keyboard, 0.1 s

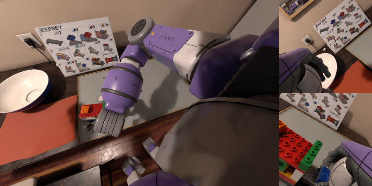R -115 464 160, -3 100 1, -13 -2 99, 26, tips 15 27 124, 24 67 125, 6 67 125, -10 43 56. L -510 230 60, 0 100 0, 19 0 -98, 24, tips 15 -27 124, 24 -67 126, 7 -66 125, -10 -40 66. Base. Head -41 61. Camera 547, 0 87 49, 100 0 0

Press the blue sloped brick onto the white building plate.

R> a1 r5 x15 thumb 0 -2 1 index 0 1 1 middle 0 1 0
